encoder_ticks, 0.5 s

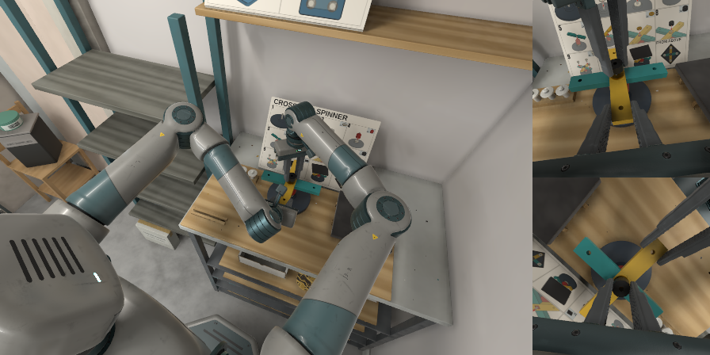R joints 91 15 -83 77 -91 98 -164, 685 -41 144, 0 0 -100, -71 71 0, 30. L joints 98 1 -108 117 -132 100 127, 594 -55 116, 76 11 -64, 14 -99 0, 36. Torso joints 692. Camera 119 -234 851, 56 29 -77, 48 -88 2
3086,2217,1109,2919,1013,3161,188,30,3165,2063,817,3383,548,3189,3490,36,692

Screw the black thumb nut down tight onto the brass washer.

3082,2216,1107,2915,1009,3157,185,0,3165,2064,816,3383,548,3189,3489,0,692
